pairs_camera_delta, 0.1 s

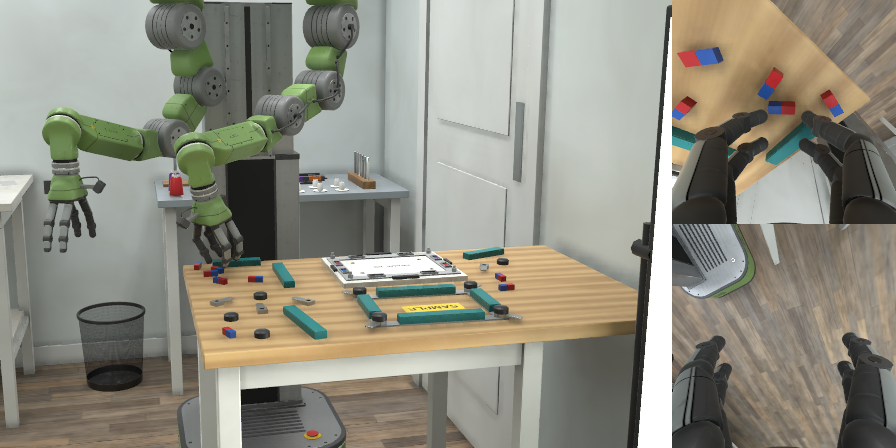R -604 34 1969, 1 98 21, -16 21 -96, 126, tips 18 -74 147, 18 74 147, -18 74 147, -18 -74 147. L -260 75 1970, 18 90 40, -74 -14 66, 37, tips 18 27 147, 18 -26 147, -18 -26 147, -18 26 147. Base. Camera 509, 0 -98 -20

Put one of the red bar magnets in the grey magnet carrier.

R: position x=+0 y=+0 z=+0 middle middle_x=+0 middle_y=+0 middle_z=+0 | L: position x=+0 y=+2 z=+0 rotation rx=+0.0 ry=-0.2 rz=-0.1 grip=+1 thumb thumb_x=+0 thumb_y=+0 thumb_z=+0 index index_x=+0 index_y=+0 index_z=+0 middle middle_x=+0 middle_y=+0 middle_z=+0 ring ring_x=+0 ring_y=+0 ring_z=+0 | base forward=+0 left=+0 turn_left=+0.0
